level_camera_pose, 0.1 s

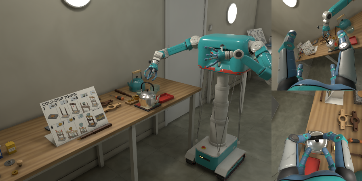R 87 616 1892, -41 75 -53, -26 46 85, 48, tips 0 -31 124, 31 0 123, 0 31 123, -31 0 123. L 506 418 1719, -93 14 33, 34 1 94, 126, tips 0 73 123, 73 0 123, 0 -73 123, -73 0 123. Base. Camera 864, -2 36 93, 100 4 0
R522654723459575447474546585048t500500500i500500500m500500500r500500500 L626605680407514533534501594126t500500500i500500500m500500500r500500500 B500500500

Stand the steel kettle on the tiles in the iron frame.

R524647726460575447474546585049r500500499
